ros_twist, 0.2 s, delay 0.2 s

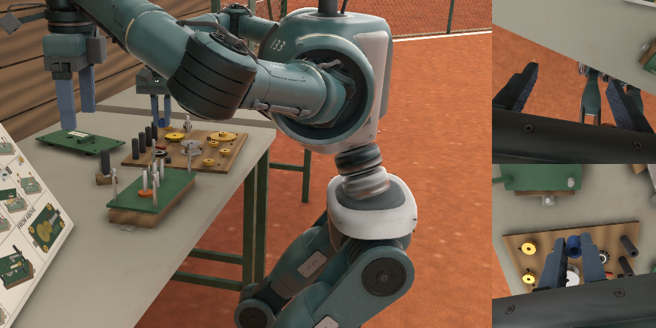R 404 -223 144, 0 -1 -100, 100 1 0, 17. L 417 322 317, 0 0 -100, 0 -100 0, 80. Base. Camera 118 1154 559, 5 -93 -35, -100 -6 2

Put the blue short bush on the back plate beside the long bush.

right_twist: {linear: {x: -0.040, y: 0.211, z: -0.015}, angular: {x: 0.00, y: 0.00, z: 0.00}}
right_gripper: {position: 0.000}
left_twist: {linear: {x: 0.000, y: 0.000, z: 0.000}, angular: {x: 0.00, y: 0.00, z: 0.00}}
left_gripper: {position: 0.080}
cmd_vel: {linear: {x: 0.000, y: 0.000}, angular: {z: 0.00}}
